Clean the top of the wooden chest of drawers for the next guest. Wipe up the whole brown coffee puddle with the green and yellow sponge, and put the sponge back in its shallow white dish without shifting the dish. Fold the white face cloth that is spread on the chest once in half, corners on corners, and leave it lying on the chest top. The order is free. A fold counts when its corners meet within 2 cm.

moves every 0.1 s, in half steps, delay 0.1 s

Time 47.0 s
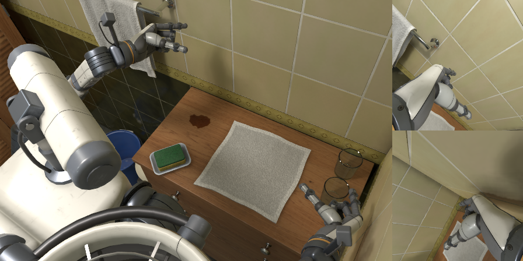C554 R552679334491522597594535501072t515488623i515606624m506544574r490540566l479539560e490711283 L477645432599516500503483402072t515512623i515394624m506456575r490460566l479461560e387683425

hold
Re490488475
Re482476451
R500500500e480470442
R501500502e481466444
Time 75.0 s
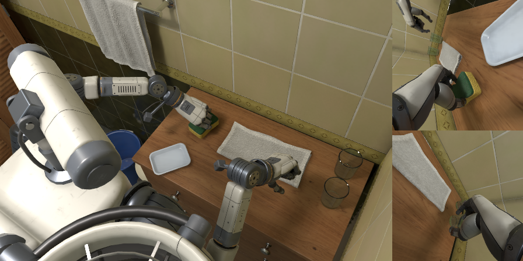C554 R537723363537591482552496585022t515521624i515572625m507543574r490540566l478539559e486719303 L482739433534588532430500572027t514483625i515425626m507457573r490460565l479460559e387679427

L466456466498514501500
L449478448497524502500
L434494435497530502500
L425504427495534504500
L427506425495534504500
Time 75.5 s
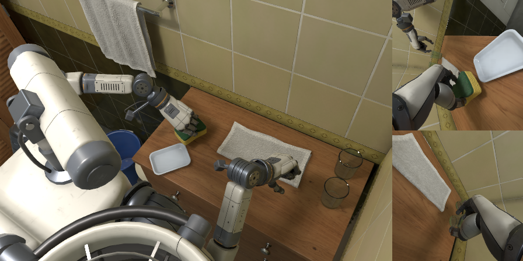C554 R537723363537591482552496585022t515521624i515572625m507543574r490540566l478539559e486719303 L468734419538590523448500585026t514482625i515425626m507457573r490460565l479460559e373676426

L431506432497532502500e456492489
L439504438498530504500
L453502453498522504500
L470504468497514502500
L486502485498508501500
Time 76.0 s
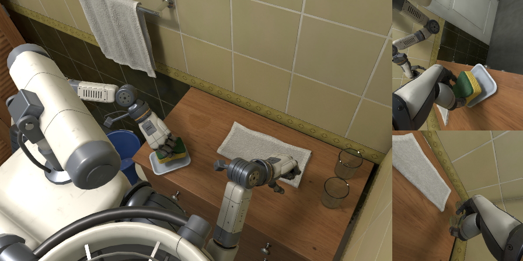C554 R537723363537591482552496585022t515521624i515572625m507543574r490540566l478539559e486719302 L453735404540591513469501595026t514482625i515425626m507457573r490460565l479460559e364675423

hold
hold
hold
L500510500
L502522499
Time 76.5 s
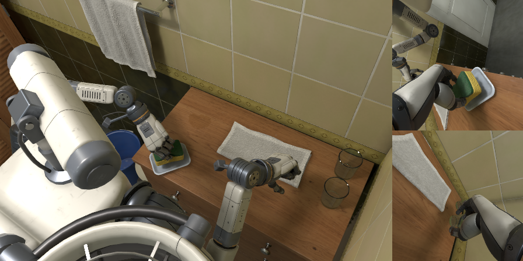C554 R537723363537591482552496585022t515521624i515572625m507543574r490540566l478539559e486719302 L453736404540591512470501595026t514482625i515425626m507457573r490460565l479460559e364675423

L502526499
L502524499
L500522497
L500520500t501495499
L500514500t501500500i500499500m500500501
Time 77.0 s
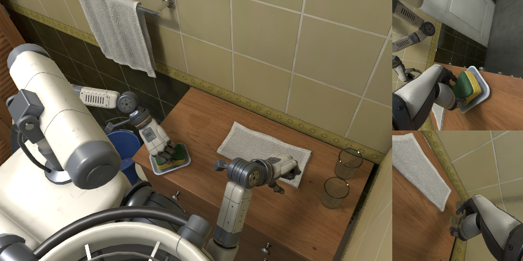C554 R537723363537591482552496585022t515521624i515572625m507543574r490540566l478539559e486719303 L453742403540591512470501595026t514482625i515425626m507457573r490460565l479460559e366678423

Lt500510500i500490500r500500501
Lt500515499i500484499l500501501
L500500500499498498500t501514499i501486499
hold
L500500500500500500500t500503500i500498500
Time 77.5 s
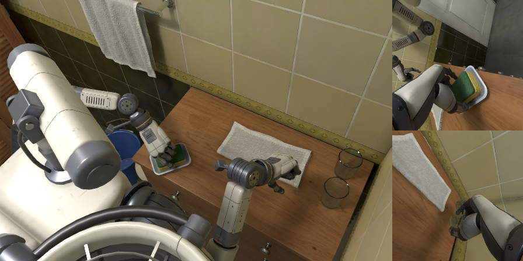C554 R537723363537591482552496585022t515521624i515572625m507543574r490540566l478539559e486719302 L453743403541591512469502595052t515499624i515407625m507457574r490460566l478461560e365678423

hold
hold
hold
L497478500t500501500i500498500
L493456501
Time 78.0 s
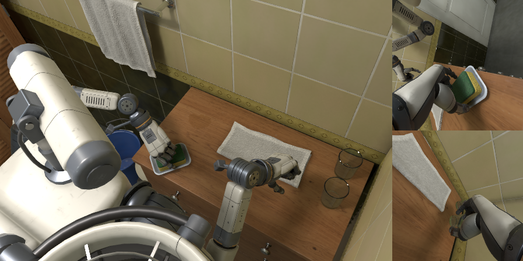C554 R537723363537591482552496585022t515521624i515572625m507543574r490540566l478539559e486719302 L453741403540591512469501595053t515499624i515407625m507457574r490460566l478461560e365677423

L488442504
L484436512t500501500
L478432524e473462498
L475430533e472460497
L477442528
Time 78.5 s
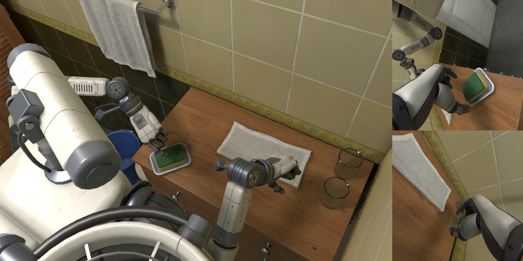C554 R537723363537591482552496585022t515521624i515572625m507543574r490540566l478539559e486719302 L448724408540591512470501595055t515501624i515406625m507457574r490460566l478461560e358668422

L483458521
L493480511
L498494504
hold
hold
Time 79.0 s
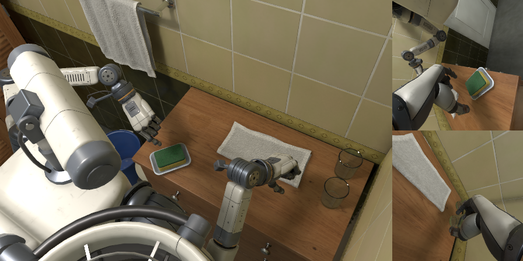C554 R537723363537591482552496585022t515521624i515572625m507543574r490540566l478539559e486719303 L445718411540591512470501595055t515501624i515406625m507457574r490460566l478461560e356666421

hold
hold
hold
hold
hold
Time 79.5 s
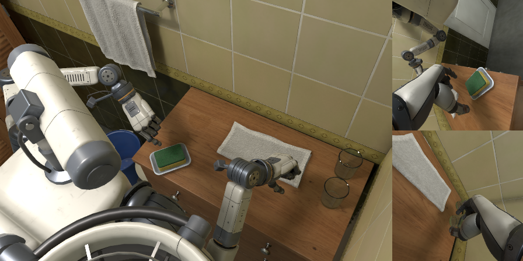C554 R537723363537591482552496585022t515521624i515572625m507543574r490540566l478539559e486719303 L445718411540591512470501595055t515501624i515406625m507457574r490460566l478461560e356666421

hold
hold
hold
hold
hold
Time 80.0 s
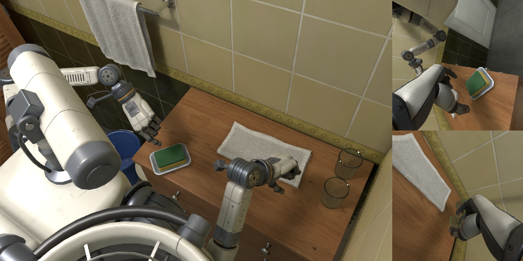C554 R537723363537591482552496585022t515521624i515572625m507543574r490540566l478539559e486719303 L445718411540591512470501595055t515501624i515406625m507457574r490460566l478461560e356666422

hold
hold
hold
hold
hold
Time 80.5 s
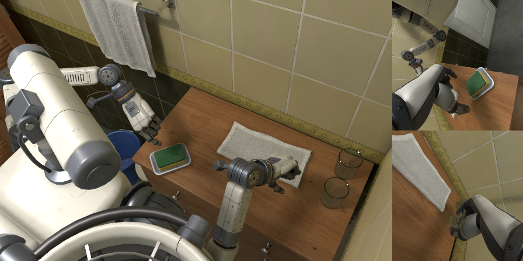C554 R537723363537591482552496585022t515521624i515572625m507543574r490540566l478539559e486719303 L445718411540591512470501595055t515501624i515406625m507457574r490460566l478461560e356666422

done
